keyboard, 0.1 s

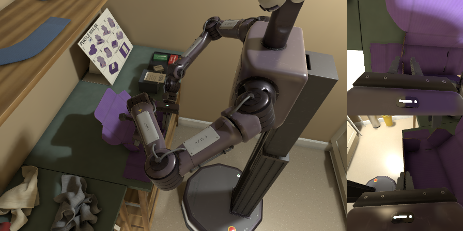R -6 968 776, -13 63 -76, -98 3 20, 3. L -123 913 658, -23 97 11, 21 -6 97, 30. Base. Camera 1823, 3 75 66, 100 -4 0

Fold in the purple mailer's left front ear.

R> w1 x3 L> a1 w1
